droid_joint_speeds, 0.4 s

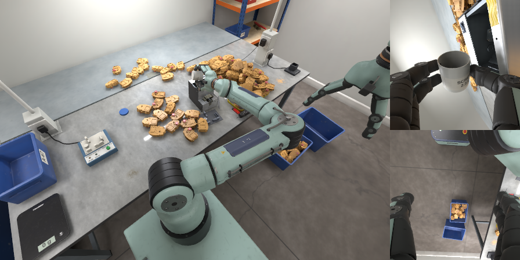R joints -39 43 -7 59 -47 109 -90, 592 51 432, 0 0 -100, 0 100 0, 152, tips 0 -92 177, 15 90 178, -15 90 178. L joints -20 92 -95 102 -117 -4 -170, 571 722 213, 11 95 -30, -31 -26 -91, 50, tips 0 36 176, 15 -36 178, -15 -36 178. Torso joints 500. Camera 16 58 828, 37 47 -80, 78 -62 0

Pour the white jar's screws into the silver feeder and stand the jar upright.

[0.00, 0.00, 0.00, 0.00, 0.00, 0.00, 0.00, 0.00, 0.000, 0.000, 0.000, 0.000, 0.000, 0.000, 0.000, 0.000, 0.000, 0.02, 0.22, -0.10, -0.07, -0.62, -0.07, 0.24, 0.77, 0.000, 0.000, 0.000, 0.000, 0.000, 0.000, 0.000, 0.000, 0.000, 0.001]
